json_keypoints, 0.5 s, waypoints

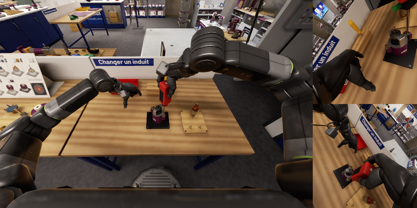R 388 -39 276, -2 2 -100, 86 51 0, 36, tips 15 21 124, 23 71 125, 6 72 125, -10 43 56, -22 41 51. L 471 135 126, 0 -1 -100, -77 63 -1, 72, tips 15 12 123, 15 -106 124, 6 -44 74, -10 -40 66, -21 -39 60. Base. Head 0 50. Camera 69 1 574, 64 0 -77, 0 -100 0
{"right": {"points": [389.9, -41.8, 395.7, 364.0, -53.0, 275.8, 412.0, -24.7, 275.8], "thumb": [15.4, 20.9, 124.0], "index": [23.3, 71.5, 125.2], "middle": [5.6, 71.8, 124.9], "ring": [-10.3, 43.0, 56.3], "little": [-21.9, 41.4, 51.3]}, "left": {"points": [470.2, 135.2, 245.9, 435.0, 163.7, 125.6, 506.0, 105.4, 126.1], "thumb": [15.3, 12.2, 122.9], "index": [15.4, -105.7, 123.5], "middle": [6.1, -43.7, 74.3], "ring": [-10.0, -40.1, 65.7], "little": [-21.2, -39.3, 59.9]}, "base": [0.0, 0.0, 0.000], "head": [0.001, 0.872]}

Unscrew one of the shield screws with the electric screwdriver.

{"right": {"points": [390.2, -41.4, 387.2, 369.8, -49.5, 267.5, 405.0, -28.7, 267.1], "thumb": [18.3, 55.0, 112.1], "index": [21.6, 53.4, 120.2], "middle": [5.7, 55.8, 120.0], "ring": [-10.7, 42.4, 56.1], "little": [-21.4, 41.1, 51.6]}, "left": {"points": [470.2, 134.6, 245.9, 435.0, 163.1, 125.7, 505.8, 104.9, 126.1], "thumb": [15.2, 12.5, 123.4], "index": [15.3, -106.1, 123.2], "middle": [6.6, -43.2, 73.8], "ring": [-10.1, -40.2, 65.5], "little": [-20.9, -39.4, 59.9]}, "base": [0.1, 0.0, 0.000]}
